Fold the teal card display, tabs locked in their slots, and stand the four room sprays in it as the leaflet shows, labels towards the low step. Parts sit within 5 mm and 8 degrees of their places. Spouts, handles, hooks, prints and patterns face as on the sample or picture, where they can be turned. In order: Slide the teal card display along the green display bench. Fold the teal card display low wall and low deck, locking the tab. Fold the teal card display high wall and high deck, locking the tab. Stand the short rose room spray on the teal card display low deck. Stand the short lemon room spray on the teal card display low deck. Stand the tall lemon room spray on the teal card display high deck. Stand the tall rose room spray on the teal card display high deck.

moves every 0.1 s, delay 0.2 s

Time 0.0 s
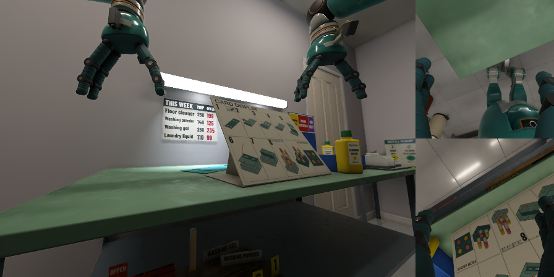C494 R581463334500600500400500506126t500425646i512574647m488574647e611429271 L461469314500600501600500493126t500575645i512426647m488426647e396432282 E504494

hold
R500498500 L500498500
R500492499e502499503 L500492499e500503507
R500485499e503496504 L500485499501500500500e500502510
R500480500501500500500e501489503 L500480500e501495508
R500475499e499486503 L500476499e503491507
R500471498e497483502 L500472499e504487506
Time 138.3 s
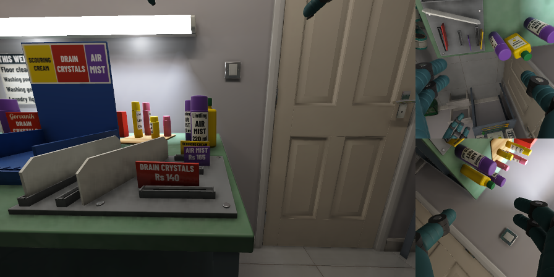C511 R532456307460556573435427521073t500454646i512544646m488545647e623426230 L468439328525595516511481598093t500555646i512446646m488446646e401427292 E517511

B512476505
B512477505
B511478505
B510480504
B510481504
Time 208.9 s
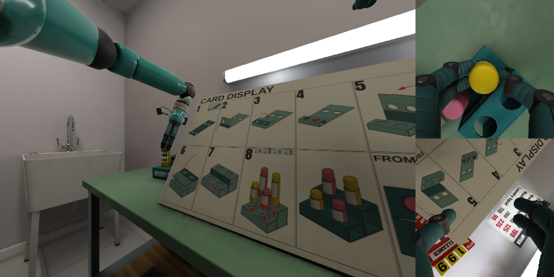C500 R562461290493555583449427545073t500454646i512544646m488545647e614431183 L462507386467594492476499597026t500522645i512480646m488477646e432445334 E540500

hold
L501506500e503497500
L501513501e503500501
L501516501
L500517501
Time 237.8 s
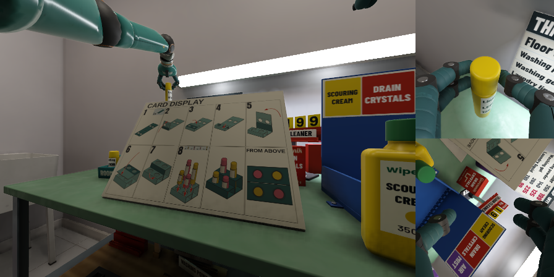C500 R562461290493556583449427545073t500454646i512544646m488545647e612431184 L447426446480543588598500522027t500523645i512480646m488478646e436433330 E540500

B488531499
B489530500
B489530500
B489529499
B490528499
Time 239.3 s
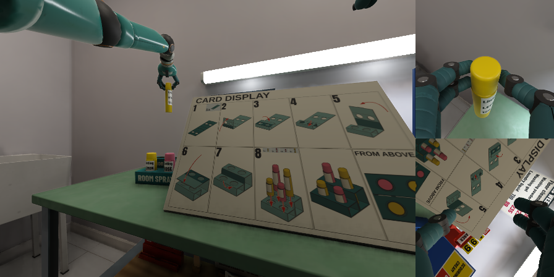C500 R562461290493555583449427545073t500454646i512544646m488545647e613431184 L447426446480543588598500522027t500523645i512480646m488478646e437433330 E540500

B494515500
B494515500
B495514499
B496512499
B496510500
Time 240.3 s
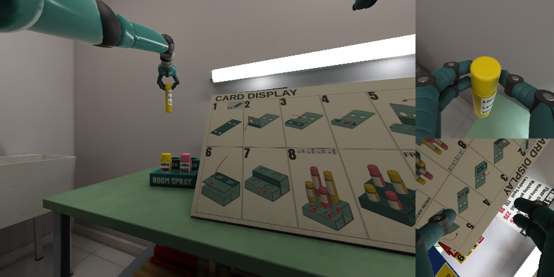C500 R562461290493556583449427545073t500454646i512544646m488545647e613431183 L447426446480543588598500522027t500523645i512480646m488478646e437433330 E540500

B499503500
hold
hold
hold
hold
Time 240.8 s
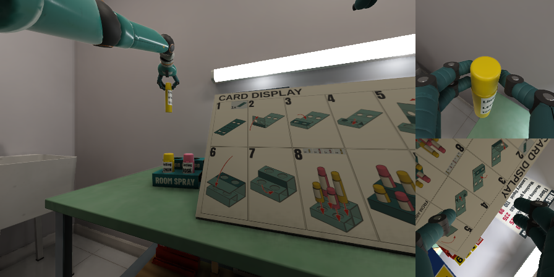C500 R562461290493556583449427545073t500454646i512544646m488545647e614431183 L446426446480543588598500522027t500523645i512480646m488478646e438433330 E540500

hold
hold
L504498493500505500500
L508497485500510500500
L510501479499514500500t500478491i500515495
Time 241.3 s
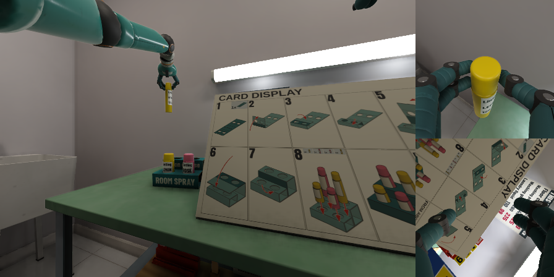C500 R562461290493556583449427545073t500454646i512544646m488545647e614431183 L447426445483543589598500519026t500523645i512480646m488478646e435433329 E540500

L513507476499517500500e461518493
L516511473500519500500e461525494
L517514469500519500500e463524491
L520516465499519500500
L522519462499519500500
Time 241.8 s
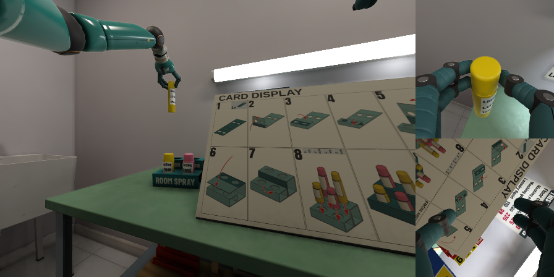C500 R562461290493556583449427545073t500454646i512544646m488545647e614431183 L456430431510543590599500489026t500523645i512480646m488478646e415443324 E540500

L524523461499518500500
L524526462499518500500
L524527462499518499500
L523528462499518500500
L522529463499518500500
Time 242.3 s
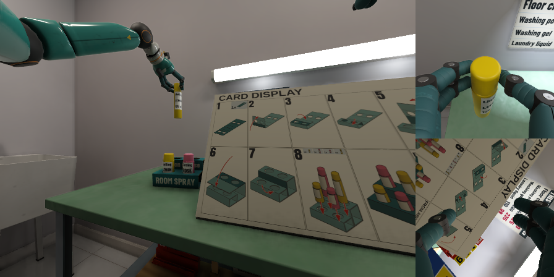C500 R562461290493555583449427545073t500454646i512544646m488545647e614431183 L469442410539544581590500457026t500523645i512480646m488478646e399453316 E540500

L522531464499518500500e484516486
L521532466499518500500e487516488
L521533468499519500500e489515489
L518533471499519500500e490515490
L515534474499518500500
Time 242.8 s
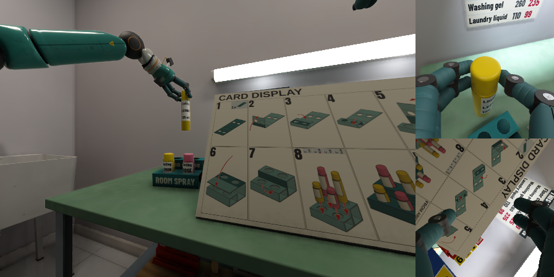C500 R562461290493556583449427545073t500454646i512544646m488545647e614431183 L481459390563545563571501429026t500523645i512480646m488478646e391461308 E540500

L513534478499516500500
L511536483499512500500
L507528490500507500500e496500494
L503519495
L501509498
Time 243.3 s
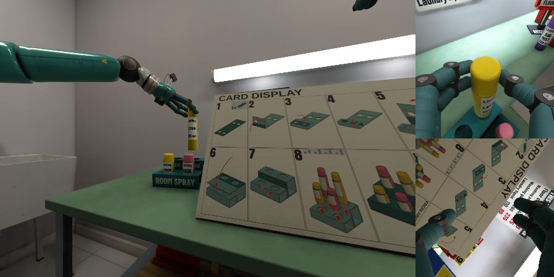C500 R562461290493556583449427545073t500454646i512544646m488545647e614431183 L488477379577545546551500414026t500523645i512480646m488478646e387466304 E540500

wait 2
L500500500
L500500500
L500502500
L501504501
L502505501500500501500
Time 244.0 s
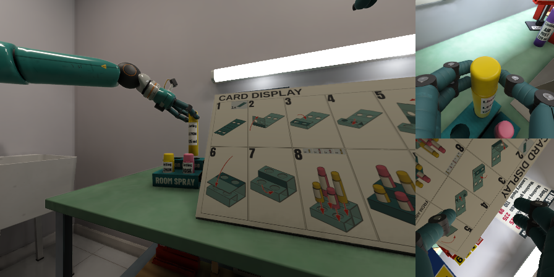C500 R562461290493555583449427545073t500454646i512544646m488545647e614431183 L488480379577545545551500414026t500523645i512480646m488478646e387466304 E540500

L501506501
L501506501
L500505501
L500505500
L500505500
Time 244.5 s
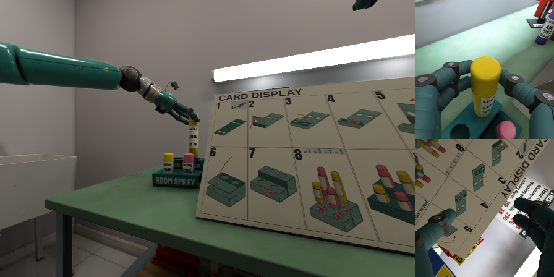C500 R562461290493555583449427545073t500454646i512544646m488545647e614431183 L489483379576546545551501414026t500523645i512480646m488478646e388465304 E540500

hold
hold
hold
L500508500
L500517500
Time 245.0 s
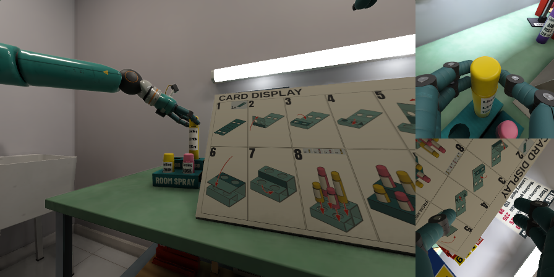C500 R562461290493555583449427545073t500454646i512544646m488545647e614431183 L489484380576546545551501414026t500523645i512480646m488478646e387465304 E540500

L500523500
L500526500
L500527500e500503501
L500524500
L500516501
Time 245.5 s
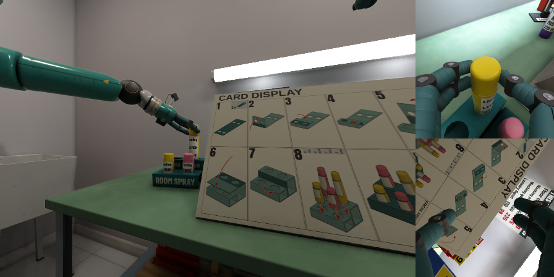C500 R562461290493555583449427545073t500454646i512544646m488545647e614431183 L489495380576546545551501414026t500523645i512480646m488478646e387465304 E540500

L500511500
hold
Lt500483494i500511496m500516494
Lt500494498i500504499m500506498
Lt500501500i500499500m500499500
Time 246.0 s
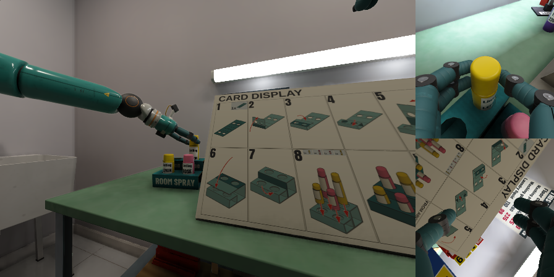C500 R562462289493555583449427545073t500454646i512544646m488545647e614431183 L489502380576546545551501414027t500523645i512480646m488478646e388466305 E540500

Lt500502500i500498500m500498500
Lt500503500i500497500m500497500
Lt500504500i500496500m500496500
Lt500512500i500487500m500488500
L500500500t500512500i500485500m500488500
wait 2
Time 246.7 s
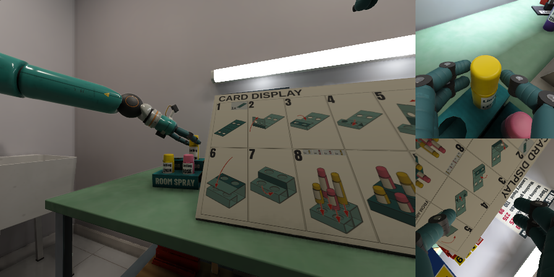C500 R562461290493555583449427545073t500454646i512544646m488545647e614431183 L489502380576546545551501414046t500533645i512471647m488469646e388466305 E540500

hold
hold
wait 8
L498493500
L497483501
L495470501
